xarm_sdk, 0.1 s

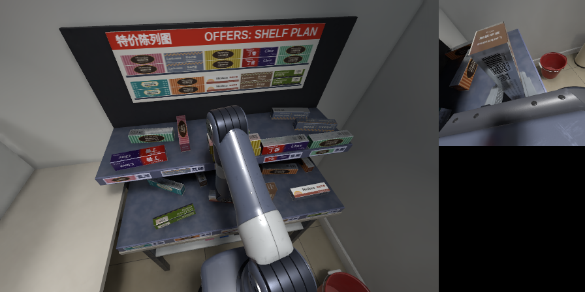R 380 -134 89, 0 -86 -50, -100 0 0, 37. Base. Head -10 46. Camera 21 140 840, 69 -12 -72, -17 -99 0
arm.set_servo_cartesian([379.6, -134.0, 89.3, 179.9, -59.8, -89.8])
arm.set_gripper_position(287)
base.move(0.0, 0.0, 0.0)
head.move(-9.8, 45.8)

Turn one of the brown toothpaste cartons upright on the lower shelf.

arm.set_servo_cartesian([377.2, -138.4, 104.4, 179.9, -55.1, -89.8])
arm.set_gripper_position(0)
